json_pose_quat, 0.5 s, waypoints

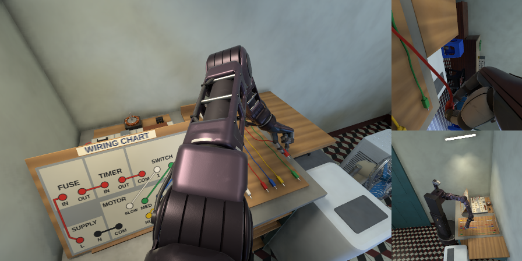R -184 -577 107, -37 58 -72, -85 -53 1, 2, tips 13 28 104, 15 47 105, 6 38 53, -8 34 48, -18 35 43. Base. Head -80 42. Camera 63 -87 602, 13 -73 -67, -98 -17 0
{"arm": {"position": [-0.184, -0.577, 0.107], "rotation": [0.175, -0.812, 0.450, 0.328], "gripper": 0.002, "thumb": [0.013, 0.028, 0.104], "index": [0.015, 0.047, 0.105], "middle": [0.006, 0.038, 0.053], "ring": [-0.008, 0.034, 0.048], "little": [-0.018, 0.035, 0.043]}, "base": [0.000, 0.000, 0.000], "head": [-1.396, 0.734]}

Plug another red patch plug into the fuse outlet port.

{"arm": {"position": [-0.147, -0.645, 0.209], "rotation": [0.045, -0.857, 0.472, 0.201], "gripper": 0.000, "thumb": [0.015, 0.042, 0.099], "index": [0.016, 0.033, 0.099], "ring": [-0.008, 0.035, 0.048]}, "head": [-1.388, 0.734]}
